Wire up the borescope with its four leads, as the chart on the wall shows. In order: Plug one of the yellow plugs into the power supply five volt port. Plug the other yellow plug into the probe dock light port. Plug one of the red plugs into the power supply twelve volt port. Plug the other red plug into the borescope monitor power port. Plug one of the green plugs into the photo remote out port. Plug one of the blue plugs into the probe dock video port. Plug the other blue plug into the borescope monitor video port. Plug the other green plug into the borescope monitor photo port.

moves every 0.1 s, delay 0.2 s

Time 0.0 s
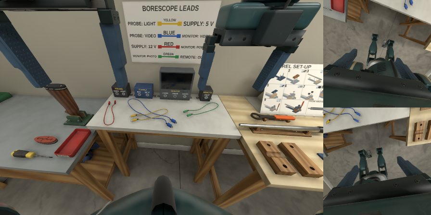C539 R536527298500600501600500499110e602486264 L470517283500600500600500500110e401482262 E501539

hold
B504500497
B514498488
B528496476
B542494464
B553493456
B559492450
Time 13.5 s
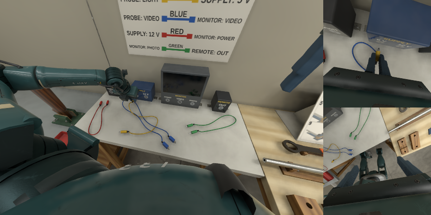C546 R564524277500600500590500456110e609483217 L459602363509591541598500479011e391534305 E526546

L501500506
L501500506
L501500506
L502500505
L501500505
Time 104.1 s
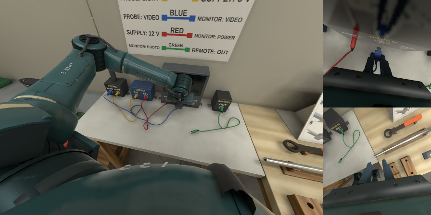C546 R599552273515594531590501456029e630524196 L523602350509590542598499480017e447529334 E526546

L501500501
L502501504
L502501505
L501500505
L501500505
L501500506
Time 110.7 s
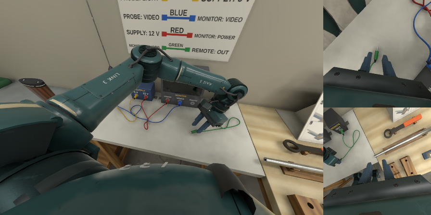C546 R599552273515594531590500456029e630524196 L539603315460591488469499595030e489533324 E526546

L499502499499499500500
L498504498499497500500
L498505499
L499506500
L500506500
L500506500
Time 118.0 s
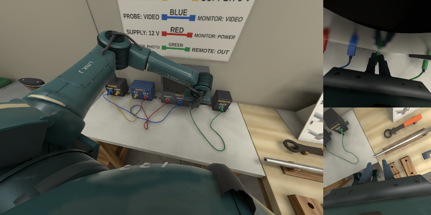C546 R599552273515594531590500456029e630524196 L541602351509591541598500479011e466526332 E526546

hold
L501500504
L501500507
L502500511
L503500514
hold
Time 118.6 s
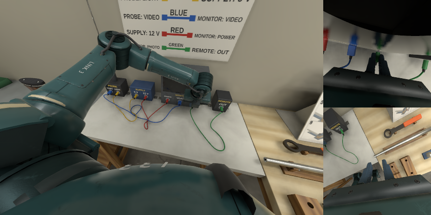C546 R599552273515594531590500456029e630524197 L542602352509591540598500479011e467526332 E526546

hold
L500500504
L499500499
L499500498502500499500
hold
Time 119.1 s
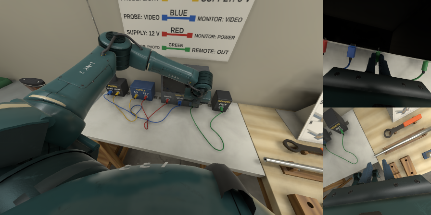C546 R599552273515594531590500456029e630524196 L542602353508591540598500479011e467527332 E526546

hold
L500500500500500500500
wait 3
L500500499500500500516
hold
hold
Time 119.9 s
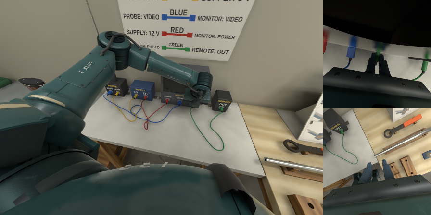C546 R599552273515594531590500456029e630524196 L542602352510590542598499479011e466526332 E526546

hold
hold
hold
L498489494500500500506
L495476487500500500512
L490462480
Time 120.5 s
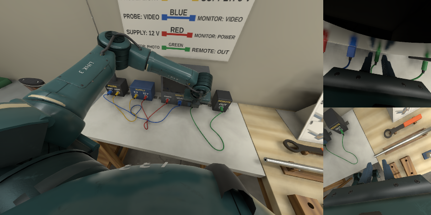C546 R599552273515594531590500456029e630524196 L542602352510590542598499479027e466526332 E526546

L485455475499499500508
L481451472
L479453471500500501500
L478457472
L479463475
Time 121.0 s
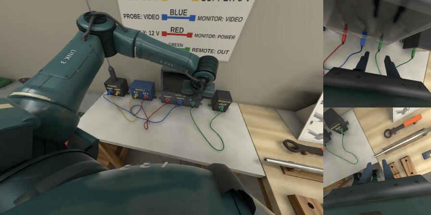C546 R599552273515594531590500456029e630524196 L535579340510591541598499479044e456512330 E526546

L484473481
L490483488
L495493495
hold
L500500500
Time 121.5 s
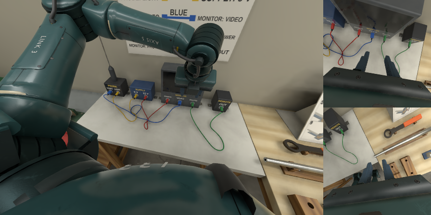C546 R599552273515594531590500456029e630524196 L527565330510590542598499479044e451506328 E526546

hold
hold
hold
hold
hold
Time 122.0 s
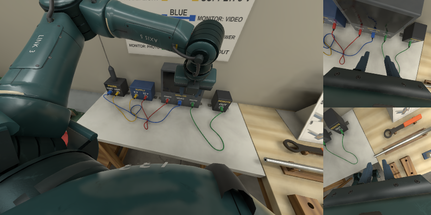C546 R599552273515594531590500456029e630524196 L526564329509591541598500479044e450505328 E526546

hold
hold
hold
hold
hold
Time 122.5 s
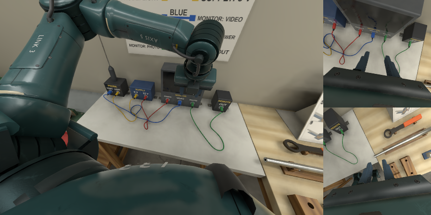C546 R599552273515594531590500456029e630524196 L526564329509591541598500479044e450505328 E526546

done
